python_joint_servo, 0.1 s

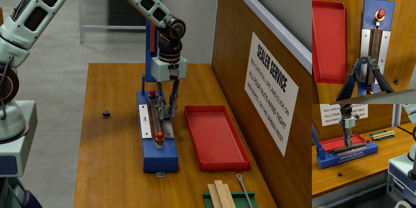R joints -25 34 -2 99 1 47 94, 496 208 97, 0 0 -100, -94 -34 0, 25. Torso joints 384. Base. Camera 324 -1058 806, 10 88 -47, 100 -9 4
arm.servo_j([-0.441, 0.589, -0.028, 1.725, 0.019, 0.824, 1.633])
arm.gripper.move(0.025)
torso.move(0.384)
base.move(0.000, 0.000, 0.000)

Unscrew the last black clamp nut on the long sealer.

arm.servo_j([-0.346, 0.592, 0.092, 1.723, -0.068, 0.827, 1.190])
arm.gripper.move(0.000)
